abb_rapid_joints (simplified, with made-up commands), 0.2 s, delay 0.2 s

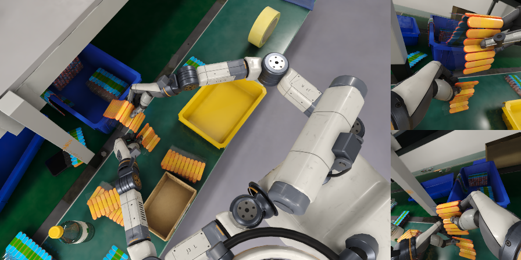R joints 93 -2 -87 64 -96 32 -105, 514 261 1004, -20 79 -58, 97 24 0, 0, tips 15 40 124, 22 51 126, 5 54 125, -12 43 120, -27 49 109. L joints 81 89 -97 107 101 -16 46, 484 282 879, 28 -72 -64, -93 -37 0, 0, tips 15 -41 123, 19 -54 126, 3 -52 124, -12 -47 121, -27 -50 109. Torso joints 468. Camera 101 311 1796, 28 -21 -94, -61 -79 -1
T_ROB_R: MoveAbsJ [93.2,-1.9,-87.0,63.7,-95.8,31.6,-104.8], v10, fine, tool0;
T_ROB_R: g_MoveTo 0.0;
T_ROB_R: Set_thumb [14.8,40.1,124.0];
T_ROB_R: Set_index [22.2,51.2,125.9];
T_ROB_R: Set_middle [4.6,54.1,125.0];
T_ROB_R: Set_ring [-11.8,43.2,119.7];
T_ROB_R: Set_little [-27.4,49.3,109.2];
T_ROB_L: MoveAbsJ [81.5,88.7,-97.4,107.1,100.5,-16.3,46.1], v10, fine, tool0;
T_ROB_L: g_MoveTo 0.0;
T_ROB_L: Set_thumb [14.9,-40.7,123.1];
T_ROB_L: Set_index [19.1,-53.7,125.6];
T_ROB_L: Set_middle [3.2,-51.9,124.1];
T_ROB_L: Set_ring [-11.6,-47.2,121.1];
T_ROB_L: Set_little [-27.2,-50.0,109.5];
Set_torso [468.3];

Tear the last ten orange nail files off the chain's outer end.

T_ROB_R: MoveAbsJ [93.2,-1.8,-87.0,63.9,-95.9,31.5,-104.7], v10, fine, tool0;
T_ROB_R: Set_thumb [19.3,67.6,111.0];
T_ROB_R: Set_index [19.1,33.3,117.9];
T_ROB_R: Set_middle [4.8,45.7,121.1];
T_ROB_R: Set_ring [-11.8,43.0,119.6];
T_ROB_R: Set_little [-28.0,49.4,109.1];
T_ROB_L: MoveAbsJ [81.9,91.8,-96.6,110.1,100.0,-17.5,46.7], v80, fine, tool0;
T_ROB_L: Set_thumb [16.9,-65.0,112.0];
T_ROB_L: Set_index [19.3,-33.6,116.1];
T_ROB_L: Set_middle [4.4,-45.7,120.7];
T_ROB_L: Set_ring [-11.5,-46.6,120.9];
T_ROB_L: Set_little [-27.1,-50.0,109.5];
